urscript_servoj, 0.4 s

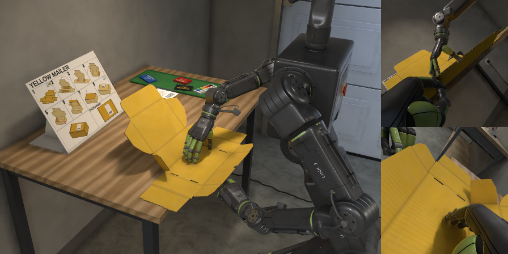R joints 47 39 -76 104 72 -48 -28, 378 -46 815, 1 2 -100, 12 99 3, 96, tips 15 -11 122, 21 106 124, 4 107 125, -13 107 121, -28 103 103. L joints -50 16 -8 111 133 -28 -136, 209 108 769, 53 -40 -75, -60 45 -67, 0, tips 33 -78 94, 28 -107 122, 5 -40 64, -10 -37 59, -22 -37 55. Torso joints 464. Base. Camera -175 1158 1655, 39 -78 -48, -89 -45 1
servoj([0.8245, 0.6883, -1.3325, 1.8154, 1.2539, -0.8396, -0.4919]) # right
rq_move(0) # right
set_thumb([0.015, -0.011, 0.122]) # right
set_index([0.021, 0.106, 0.124]) # right
set_middle([0.004, 0.107, 0.125]) # right
set_ring([-0.013, 0.107, 0.121]) # right
set_little([-0.028, 0.103, 0.103]) # right
servoj([-0.8727, 0.2832, -0.1354, 1.9431, 2.3280, -0.4853, -2.3764]) # left
rq_move(255) # left
set_thumb([0.033, -0.078, 0.094]) # left
set_index([0.028, -0.107, 0.122]) # left
set_middle([0.005, -0.040, 0.064]) # left
set_ring([-0.010, -0.037, 0.059]) # left
set_little([-0.022, -0.037, 0.055]) # left
set_torso([0.464])
set_base([0.000, 0.000, 0.0000])

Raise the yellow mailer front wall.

servoj([0.8237, 0.6702, -1.3539, 1.7876, 1.2375, -0.8681, -0.4813]) # right
rq_move(22) # right
set_thumb([0.015, -0.008, 0.123]) # right
set_middle([0.005, 0.094, 0.128]) # right
set_little([-0.028, 0.104, 0.102]) # right
servoj([-0.7778, 0.6239, -0.3507, 2.2185, 2.3049, 0.0029, -2.1365]) # left
set_thumb([0.033, -0.078, 0.095]) # left
set_index([0.029, -0.111, 0.121]) # left
set_little([-0.021, -0.038, 0.054]) # left
set_torso([0.463])
set_base([0.000, 0.000, -0.0003])
